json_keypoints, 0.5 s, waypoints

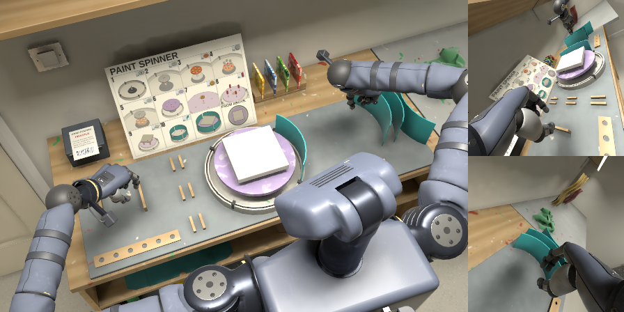R 569 -346 163, 2 -3 -100, 23 -97 3, 18, tips 15 30 125, 23 63 125, 6 63 125, -10 40 66, -21 39 60. L 458 346 191, 16 -19 -97, -62 74 -25, 10, tips 15 -30 124, 15 -66 126, 6 -44 74, -10 -40 66, -21 -39 60. Base. Camera -208 246 1199, 56 -15 -82, -30 -95 -3
{"right": {"points": [566.4, -342.3, 283.1, 564.3, -327.1, 162.6, 573.0, -364.1, 163.8], "thumb": [14.9, 30.0, 124.8], "index": [23.4, 62.9, 124.9], "middle": [6.4, 63.2, 125.5], "ring": [-9.7, 40.0, 66.2], "little": [-21.4, 39.2, 59.7]}, "left": {"points": [438.8, 368.8, 306.9, 448.6, 357.4, 186.8, 467.6, 334.8, 194.4], "thumb": [15.1, -29.6, 124.2], "index": [15.3, -66.5, 125.9], "middle": [6.3, -43.7, 74.2], "ring": [-10.2, -40.0, 66.3], "little": [-21.2, -38.9, 59.6]}, "base": [0.0, 0.0, 0.000]}

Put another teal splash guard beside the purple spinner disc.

{"right": {"points": [587.9, -444.2, 278.1, 584.8, -426.4, 157.9, 591.5, -463.8, 158.2], "thumb": [14.8, 30.1, 124.8], "index": [23.5, 63.0, 124.9], "middle": [6.4, 63.3, 125.5], "little": [-21.2, 39.2, 59.8]}, "left": {"points": [438.6, 368.8, 306.4, 448.2, 357.7, 186.3, 467.5, 334.7, 193.9], "thumb": [15.0, -29.7, 124.2], "index": [14.8, -66.3, 125.9], "middle": [6.2, -43.7, 74.1], "ring": [-10.4, -40.2, 65.6], "little": [-20.8, -38.8, 59.7]}}
